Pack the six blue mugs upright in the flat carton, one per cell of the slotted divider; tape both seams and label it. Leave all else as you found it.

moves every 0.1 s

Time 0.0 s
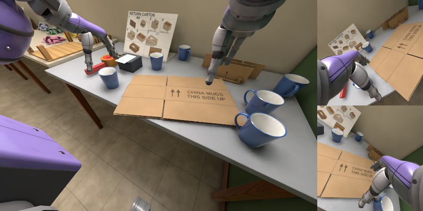C547 R540534316500600500549500587096t515488623i521606624m504606625r487607622e590497252 L455542344500600500451500413096t515512623i521394624m504394625r487393622e394540292 E529546

hold
R500498500 L500498500
R500493499e500497501 L500493500e499492499
R499485499e499492500 L500485499e498484497
R499480500e498486499 L500479499e497477497
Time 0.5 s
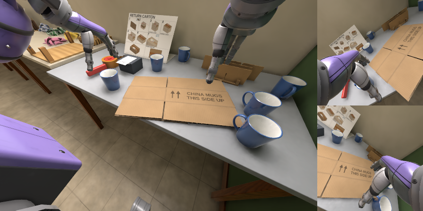C547 R540533316500600500549500587096t515488623i521606624m504606625r487607622e590499253 L455541345500600500451500413096t515512623i521394624m504394625r487393622e394540292 E529546

R500476500e497484499 L500476500e496471496
R500475500e498482498 L500476500e496470496
R500479500501500500500e498482498 L500479500e497475496
R500479500e498482498 L500479500501500500500e497476496
R500478500e498481498 L500478500e497474496
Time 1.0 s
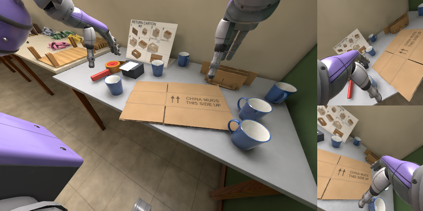C547 R541532318500600501549499587096t515488623i521606624m504606625r487607622e590499254 L457539347500600501451501413096t515512623i521394624m504394625r487393622e393534292 E529546

R500479500e498481498 L500478500e497474496
R500480500e498481498 L500479500e498475497
R500480500e498482498 L500480501e498475497
R500480500e498482498 L500481501e498475496
R501481500e498482498 L500481500e498476496
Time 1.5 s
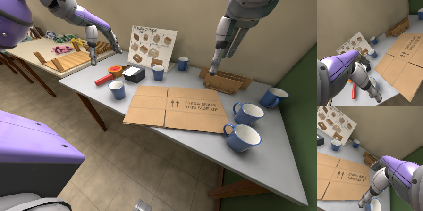C547 R542531321500600501549499587096t515488623i521606624m504606625r487607622e590501255 L458539349500600501451501413096t515512623i521394624m504394625r487393622e393532293 E529546

R501482500e498483499 L500481500e498476496
R500481500e498482499 L500480500e498474496
R500482501e498481498 L500482500e498474496
R500485501e498483498 L500486500e498478497
R500492500499500500500e500490499 L501492500499500500500e499487499
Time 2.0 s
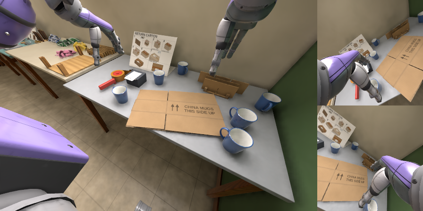C547 R544532323500600501549499587096t515488623i521606624m504606625r487607622e591502256 L459540351500600501451500413096t515512623i521394624m504394625r487393622e393529293 E529546

R500498500e501499501 L501498501e500495500
Re500501501 Le500499500
R500501500
hold
R500499500
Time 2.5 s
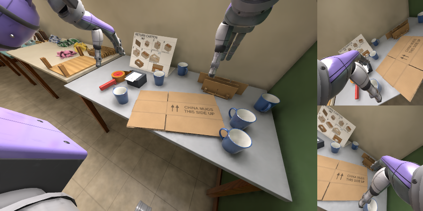C547 R544534323500600500549500587096t515488623i521606624m504606625r487607622e591503257 L459541352500600500451500413096t515512623i521394624m504394625r487393622e393529293 E529546

E495499
E474494
E446487
E424481
E422481
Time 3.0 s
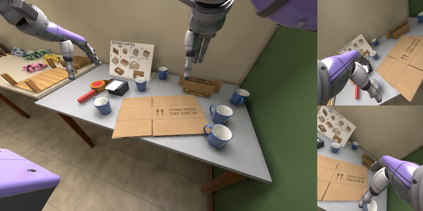C543 R523535329500600500529500596096t515488623i521606624m504606625r487607622e583504275 L434542339500600500472500404096t515512623i521394624m504394625r487393622e382530267 E516543

E443486
hold
hold
hold
hold
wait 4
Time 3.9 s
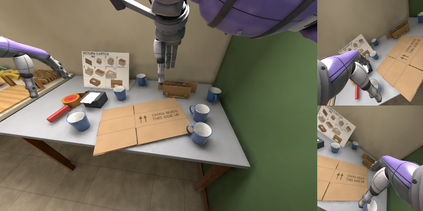C541 R507536331500600500514500599096t515488623i521606624m504606625r487607622e575504286 L418543326500600500486500401096t515512623i521394624m504394625r487393622e378530248 E507541

R498501499499499502500
R495503497497499505500e504501499
R492505496495499508500e504501499
R490506495494498510500e505502499
R487507493492498513500e507505499
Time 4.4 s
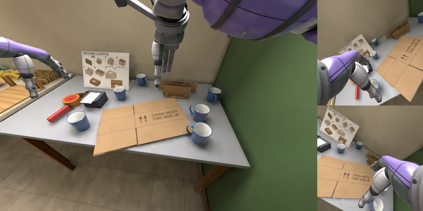C541 R504538329489599494511508599096t515488623i521606624m504606625r487607622e577505286 L418543326500600500486500401096t515512623i521394624m504394625r487393622e378531248 E507541

R484506490490498516500e509504498
R481504488488499520500e510506498
R479501487487500523500e512506497
R478497486485501526500e514507496
R477490486483503529500e514508496
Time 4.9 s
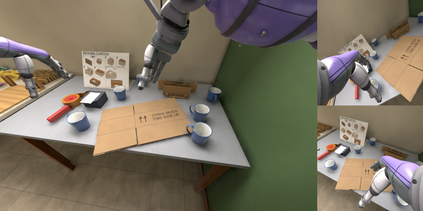C541 R492539322454584472502532595096t515488623i521606624m504606625r487607622e582508284 L418543326500600500486500401096t515512623i521394624m504394625r487393622e378531248 E507541

R477484487481505532500e514509496
R478475490478507535500e515509495
R483467496477509537500e518510493
R489459503475512539500e519511492
R498452513473515541500e518512492
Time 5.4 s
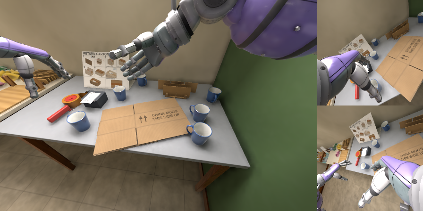C541 R480522318412525460483562576096t515488623i521606624m504606625r487607622e591513281 L418543326500600500486500401096t515512623i521394624m504394625r487393622e378531248 E507541

R509449524471518543500e518512491
R522449536469522544500e519514490
R536453547468524543500e519513489 Le500500499
R501499500500500501500
hold
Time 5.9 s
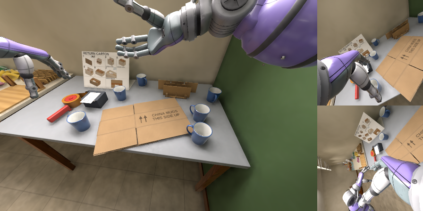C541 R482506325405480475468571562096t515488623i521606624m504606625r488607622e596516279 L418543326500600500486500401096t515512623i521394624m504394625r487393622e378531248 E507541

hold
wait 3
L501501501
L500504504499502499500
L498509507499504497500e501512505
L498513511498505495500e502521510
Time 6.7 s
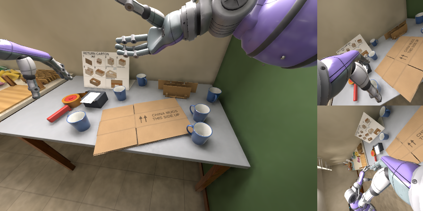C541 R482506325405479475468571562096t515488623i521606624m504606625r488607622e596516279 L418546328503600499483499402096t515512623i521394624m504394625r487393622e378532248 E507541

L500519516498507494500e504522513
L502523520498510494500e506520516
L506527523498512493500e508522519
L513529526499514494500e511522524
L520530530500516495500e514520528
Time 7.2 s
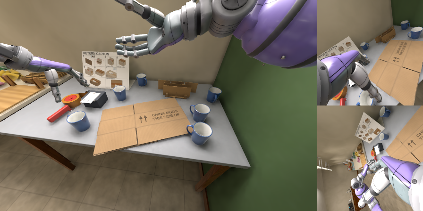C541 R482506325405479475468571562096t515488623i521606624m504606625r488607622e596516279 L421560340514599493462499408096t515512623i521394624m504394625r487393622e382544258 E507541

L526531532501518496500e517515532
L531529533502519498500e520512534
L534525532503519500500e522507535
L536521531504518501500e523501534
L535516528505517503500e523497531
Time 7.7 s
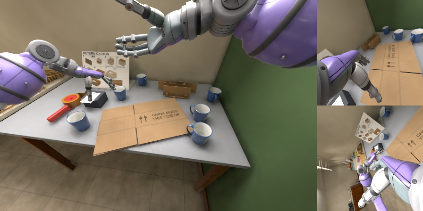C541 R482506325405479475468571562096t515488623i521606624m504606625r488607622e596516279 L439573357513599491432502427096t515512623i521394624m504394625r487393622e394549276 E507541

L532512525505516505500e522492528
L529509523506515506500e521491525
L523505519506512506500e518491521
L517502514505509505500e514492515
L513500511504507504500e511492511
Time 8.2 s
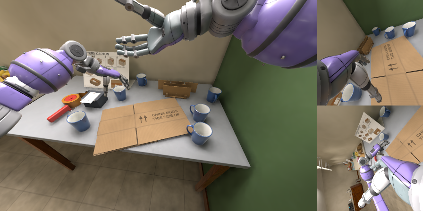C541 R482506325405479475468571562096t515488623i521606624m504606625r488607622e596516279 L450577368502600499417501445096t515512623i521394624m504394625r487393622e405545289 E507541

L508500507
L503500502501501501500
L501500500
hold
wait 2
B500502500
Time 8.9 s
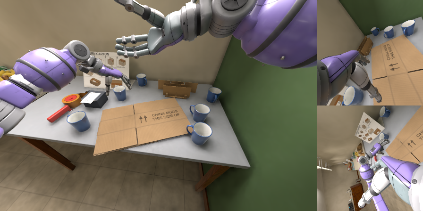C541 R482506325405479475468571562096t515488623i521606624m504606625r488607622e596516279 L451577369500600500416500446096t515512623i521394624m504394625r487393622e406544291 E507541

B499505500
B498508500
R498500500 B498512500
B497516500
B496520500
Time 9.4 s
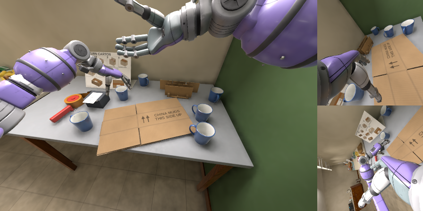C541 R482506325405479475468571562096t515488623i521606624m504606625r488607622e595516279 L451577369500600500416500446096t515512623i521394624m504394625r487393622e406544290 E507541

B496523500
B495526500
B495528500
B494531500
B494533500
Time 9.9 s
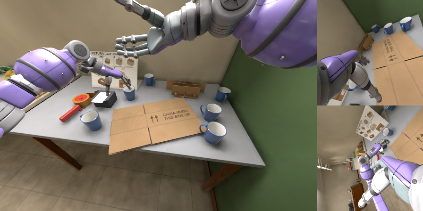C541 R482506325405479475468571562096t515488623i521606624m504606625r488607622e595516279 L451577369500600500416500446096t515512623i521394624m504394625r487393622e406544291 E507541

B494535500
B493537500
B493538500
B493539500
B493540500
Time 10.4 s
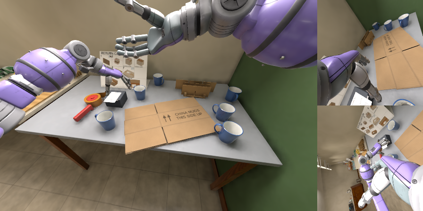C541 R482506325405479475468571562096t515488623i521606624m504606625r488607622e595516279 L451577369500600500416500446096t515512623i521394624m504394625r487393622e406544291 E507541

B493539500
B493539500
B493538500
L500500500 B493537499
B493535499
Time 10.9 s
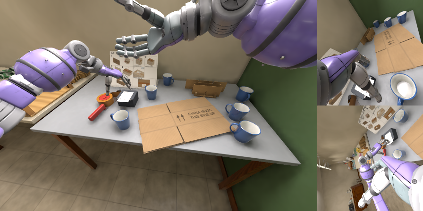C541 R482506325405479475468571562096t515488623i521606624m504606625r488607622e595516279 L451577369500600500416500446096t515512623i521394624m504394625r487393622e406544291 E508541

B493534500
B494532500
B495530500
B495528500
B495525500
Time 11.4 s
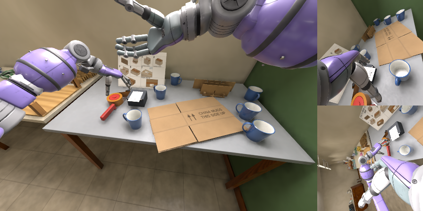C541 R482506325405479475468571562096t515488623i521606624m504606625r488607622e595516279 L452577369500600500416500446096t515512623i521394624m504394625r487393622e406544290 E508541

B496522500
B497518500
B497514500
B498511500
B499508500
